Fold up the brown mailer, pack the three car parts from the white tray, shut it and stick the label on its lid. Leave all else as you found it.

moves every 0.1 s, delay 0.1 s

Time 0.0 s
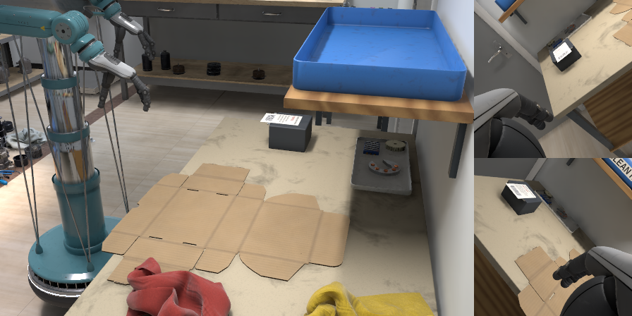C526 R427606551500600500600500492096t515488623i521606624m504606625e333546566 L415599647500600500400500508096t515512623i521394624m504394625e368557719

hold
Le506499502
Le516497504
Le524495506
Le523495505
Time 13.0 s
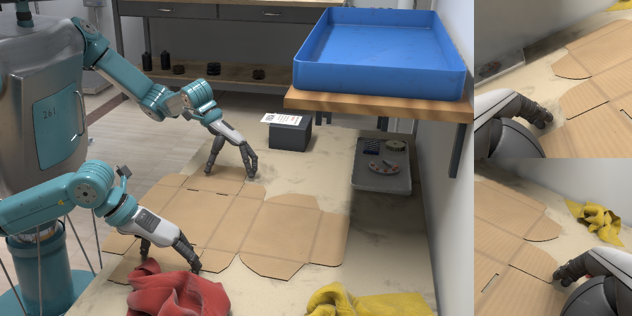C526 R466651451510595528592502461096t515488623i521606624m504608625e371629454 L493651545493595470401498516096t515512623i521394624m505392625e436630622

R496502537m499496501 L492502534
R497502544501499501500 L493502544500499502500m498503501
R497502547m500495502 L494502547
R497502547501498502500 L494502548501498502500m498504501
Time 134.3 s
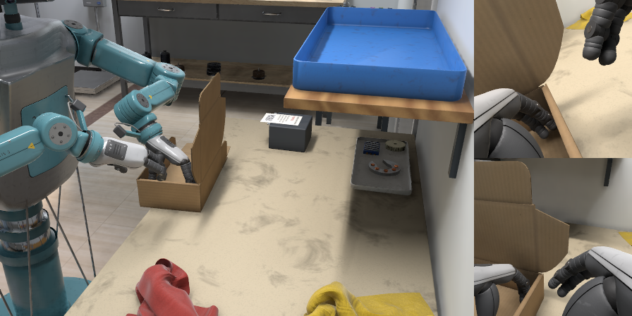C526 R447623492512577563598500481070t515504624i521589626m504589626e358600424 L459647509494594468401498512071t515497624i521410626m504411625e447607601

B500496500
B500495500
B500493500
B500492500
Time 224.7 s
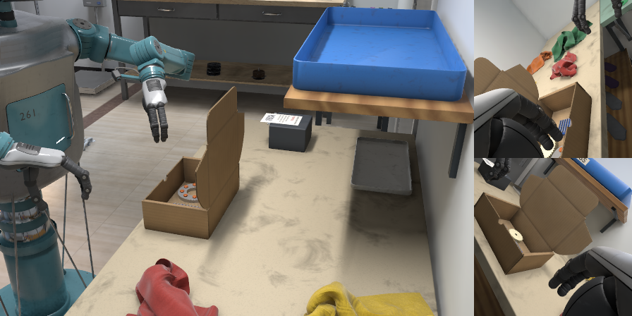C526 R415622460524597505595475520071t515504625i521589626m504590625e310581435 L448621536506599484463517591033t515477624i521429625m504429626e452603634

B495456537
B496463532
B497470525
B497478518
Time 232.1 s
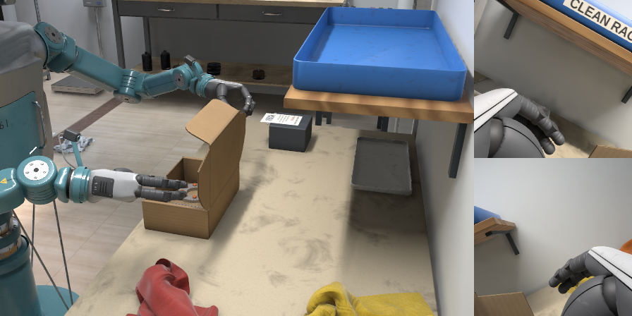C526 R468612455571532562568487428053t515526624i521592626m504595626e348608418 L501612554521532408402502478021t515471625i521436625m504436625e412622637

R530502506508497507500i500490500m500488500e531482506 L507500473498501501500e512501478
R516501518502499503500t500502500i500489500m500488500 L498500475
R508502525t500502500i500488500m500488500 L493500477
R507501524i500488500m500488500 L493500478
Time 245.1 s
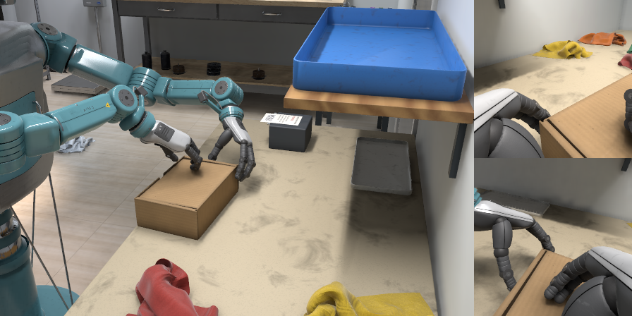C526 R466632524512586549593508463035t516524624i521571625m505576624e394588449 L491641530460578452423499563083t515503624i521404625m504404625e430611604

Rm498498502
R498503500 L501500501t500497500i500504500m500503500
R497490498 L506498507500495500500t500492500i500509500m500508500
R496476495 L511495515500488500500t500488500i500501500m500512500
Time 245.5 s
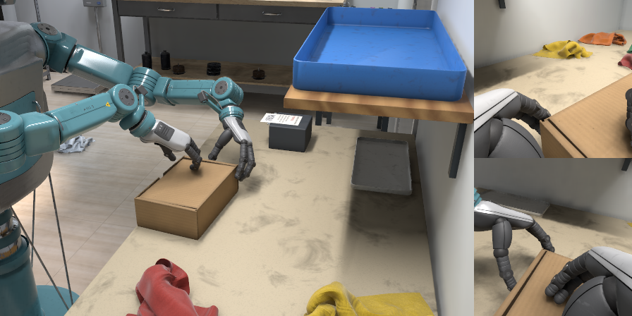C526 R466632524512586549593508464043t515518625i521576625m504576626e394587449 L491641531460578452422499563080t515501624i521406625m504406625e430611604

R496465491 L514488523496481497500t500489500m500512500
R494467488m501501499 L516481526491478492500t500489500m500512500
R496479491e495487491 L519476521483480485500t500490500m500512500
Re498493496 L521475514477484479500t500490500m500512500
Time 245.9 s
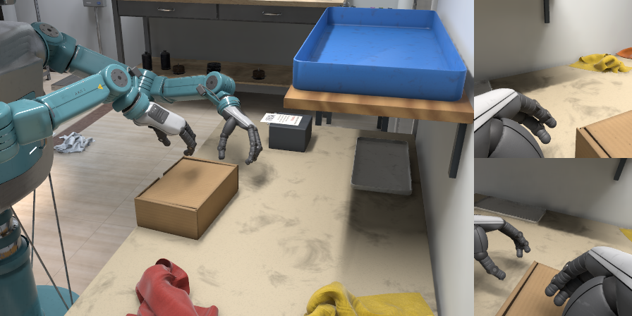C526 R463619520511586549593508463042t515518625i521576625m504575626e393582446 L498635539481575437408510539059t515487625i521406625m504421626e426615615

R500500497 L520476514478486477500t500491500m500512500
R500500492498500500500 L517478519483486478500t500491500m500506500
R498497482495499501500 L507481530493488481500t500491500m500505500
R496496473492499502500 L497485540504490485500t500499499i500506500m500502499
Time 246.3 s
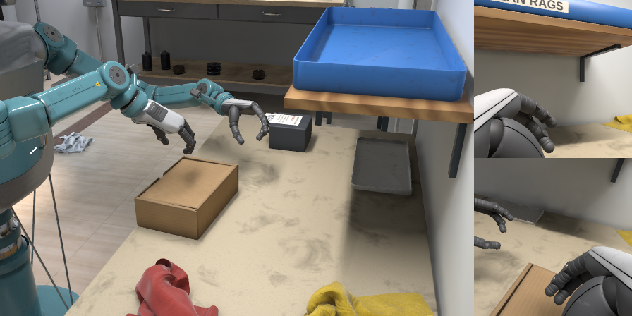C526 R463619517511587547593508463043t515518625i521576625m504576625e392580444 L507624546518555419412546513042t515476625i521406625m504433626e418625622

R495495466490500502500 L489488548512490489500t500501500i500503500m500502500
R495495461489500502500e488487485 L486491552516490492500t500498500i500508500
R495494459489500502500e487485485 L484492553518491493500t500498500i500511500
R495494459489499502500 L484492554519491493500t500497500i500513500
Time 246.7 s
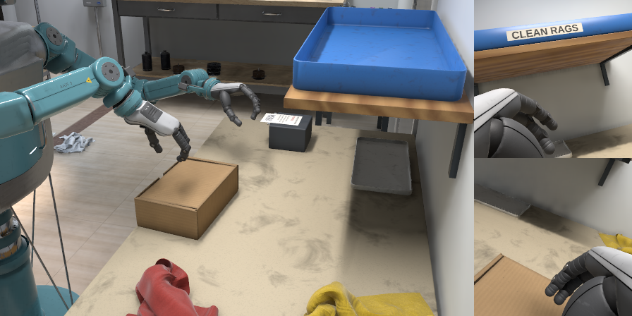C526 R461617502509594534593505463043t515518625i521576625m504576625e388576438 L503620567538565434419558510035t515474624i521412625m504435625e408626636

R495495460489499502500 L484492554519491493500t500498500i500513500
R495495460489500502500 L485492553519491493500i500512500
R495495460488500502500 L485492553519491493500i500512500
R495495461489500502500 L485493552518491493500t500496499i500501500m500501499
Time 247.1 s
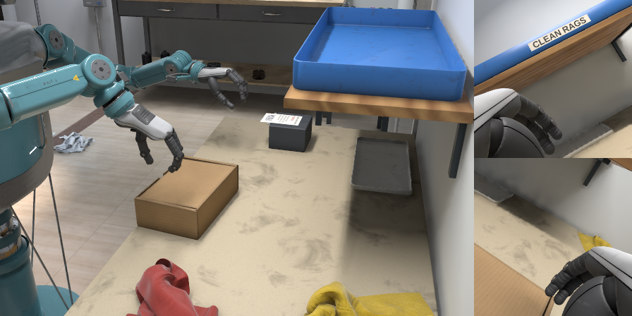C526 R459615484506598519593502463043t515518625i521576625m504576625e382572432 L497616591553575459424563516025t515472624i521429625m504435626e398621651

R496495467491500502500e490491492 L488495544515492494500t501489497i499502499m500503498
R497497476493500501500 L491497533512494496500t500501500i500501500m500499500
R499498487 L496499518507496498500t500499500i500505500m500501500
R500500495498500500500 L499500507t500496499i500507499m500502500
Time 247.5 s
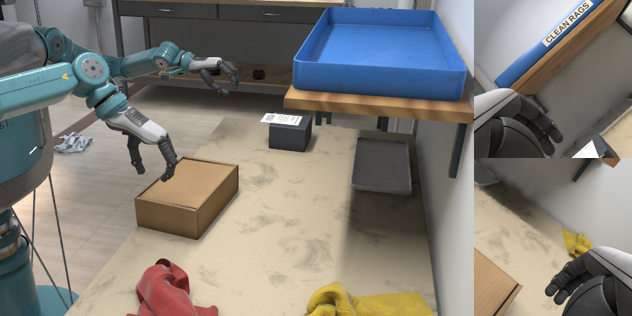C526 R458613471504600507593499463043t515518625i521576625m504576625e377569428 L492614608562576481427565522018t516467623i521432625m504436625e387615661

Lt501491498i500508498m500503499
Lt500505501i500500501m500498500
Lt499508502i500497501m500497501
hold
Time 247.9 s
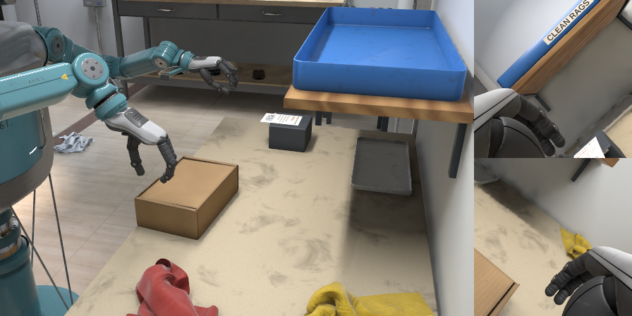C526 R458613470504600506593498463043t515518625i521576625m504576625e377569428 L492614609562576482427565522013t516465623i521438625m504437624e386615661

B504502500
B515507500
B527511500
R503502501500500501500 B532513500
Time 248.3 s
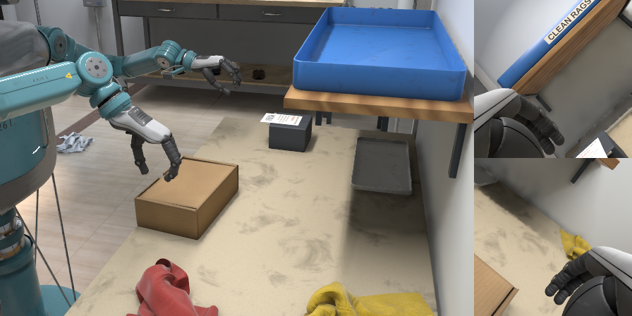C526 R462612471505600506593498463043t515518625i521576625m504576625e380569428 L496614610562576482427565522020t515471624i521436625m504436625e389615662

B526510500
hold
hold
hold
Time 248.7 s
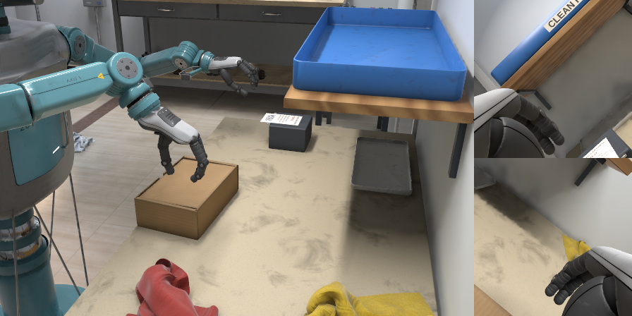C526 R472613472503600506593499463043t515518625i521576625m504576625e391569429 L506615611562577482426564521020t515471624i521435625m504436625e401615663

L500500500
hold
hold
hold
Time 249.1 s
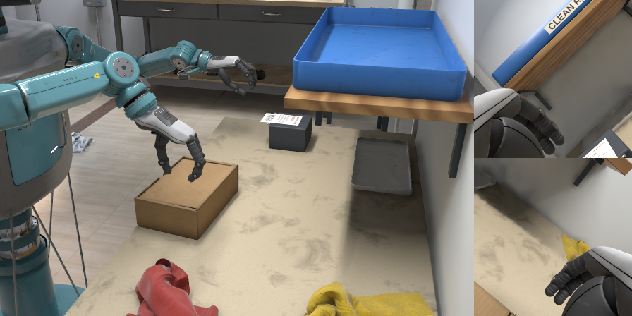C526 R471613472504600506593499463043t515518625i521576625m504576625e391569429 L505614610562576482427564521020t515471624i521435625m504436625e400615663

hold
L501502500500500499500
L502510500498500495500
L504521499496500490500
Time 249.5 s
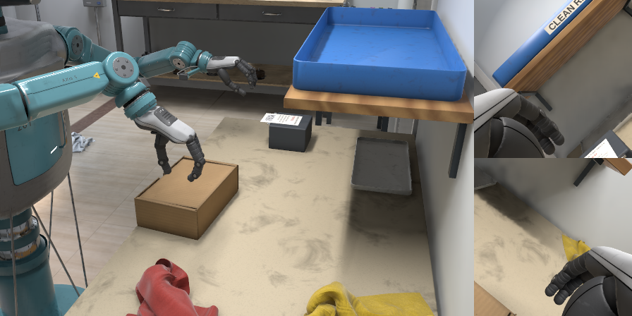C526 R471613472504600506593499463043t515518625i521576625m504576625e391568429 L506615610563575482428566521020t515471624i521435625m504436625e400615662

L506534499495500484500
L508542499494501480500
L510541498494501481500
L512534496496500485500
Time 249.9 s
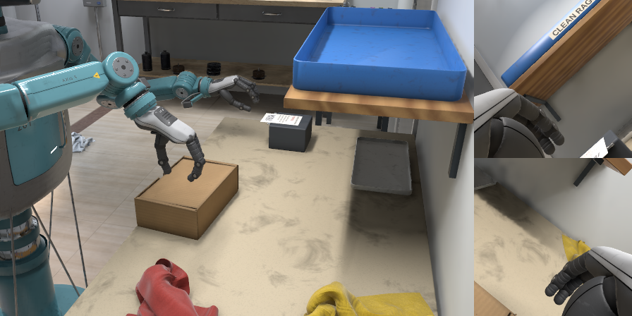C526 R471613472504600506593499463043t515518625i521576625m504576625e391569429 L509629610579557476445582516020t515471624i521435625m504436625e393631652

L515519494498500491500
L517507494499500496500
L519501494
L518501494
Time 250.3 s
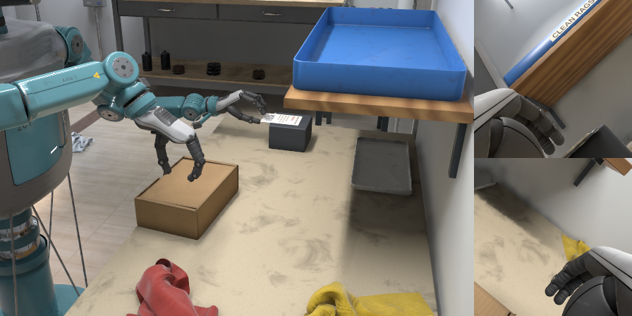C526 R471613472504600506593499463043t515518625i521576625m504576625e391568429 L516636608585547474455588514020t515471624i521435625m504436625e395638643

L511500496
L504500499
hold
hold
hold
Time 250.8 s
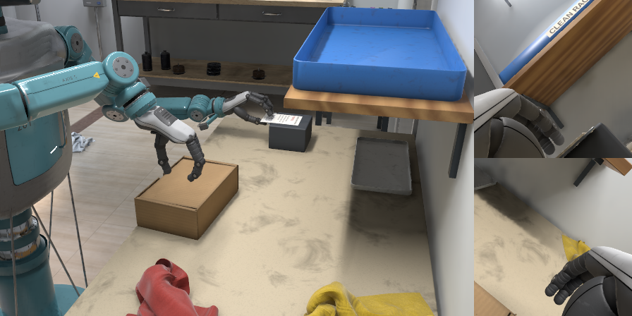C526 R471613472504600506593499463043t515518625i521576625m504576625e391568429 L520636606585547474455588514020t515471624i521435625m504436625e400638641

hold
L499500500
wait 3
Lt500495500i500504500m500505500
hold
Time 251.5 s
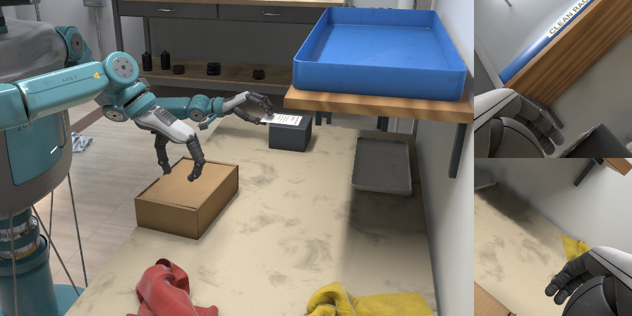C526 R471613472504600506593499463043t515518625i521576625m504576625e391568429 L520636606585547474455588514020t515471624i521436625m504436625e400638641

Lt500495500i500504500m500505500
Lt500495500i500504500m500505500
Lt500496500i500504500m500505500
Lt500495500i500504500m500505500
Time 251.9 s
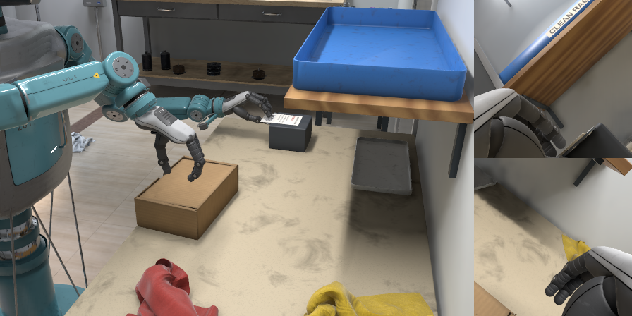C526 R471613472504600506593499463043t515518625i521576625m504576625e391568429 L520636606585547474455588514008t515464624i521441625m504442625e400638641

Lt500495500i500504500m500505500
Lt500495500i500504500m500503500
Lt500499499i500505500m500500499
Lt500498499m500502499
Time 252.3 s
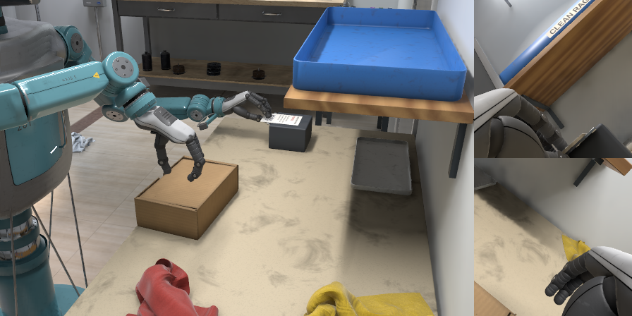C526 R471613472504600506593499463043t515518625i521576625m504576625e391568429 L520636606585547474455588514001t515461625i521445626m504445626e400638641

Lt501492497i500503498m500505498
Lt501485496i499506497m500506498
Lt502481494i499509496m501507497
Lt502484494
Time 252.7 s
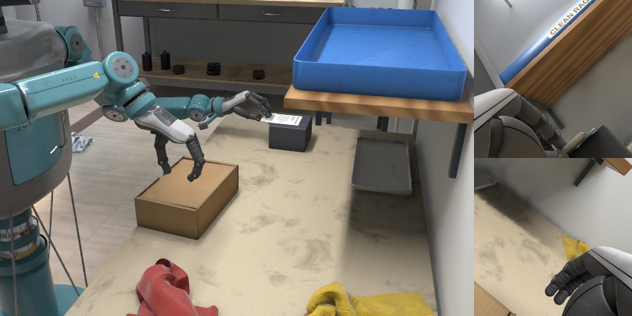C526 R471613472504600506593499463043t515518625i521576625m504576625e391568429 L520635606585546474456589514000t515458624i521446625m504446626e400638641

L494501502i499510496m501508496
L482498506t502486495
L471494509m500509496
L468492511t501487495
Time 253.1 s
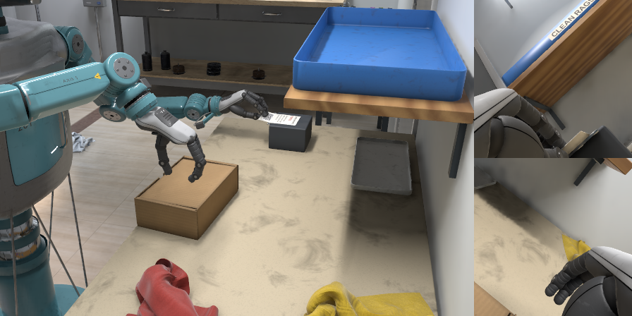C526 R471613472504600506593499463043t515518625i521576625m504576625e391569429 L515635608585547474455588514000t515457624i520446625m504446626e397638642

L471489510
L472482509
L471475509
L471470509
